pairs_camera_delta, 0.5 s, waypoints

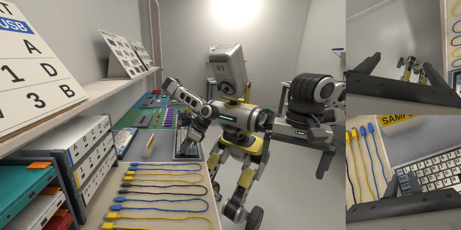R 42 151 719, -50 78 38, 16 -35 92, 27. L 314 134 428, 3 94 35, -82 -17 54, 110. Base. Camera 1239, -4 -94 -35

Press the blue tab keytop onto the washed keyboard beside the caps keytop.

R: position x=+0 y=+1 z=+0 rotation rx=+0.0 ry=-0.3 rz=-0.1 grip=+15 | L: position x=+0 y=+1 z=+0 rotation rx=+0.0 ry=+0.4 rz=+0.1 | base forward=+0 left=+0 turn_left=+0.0
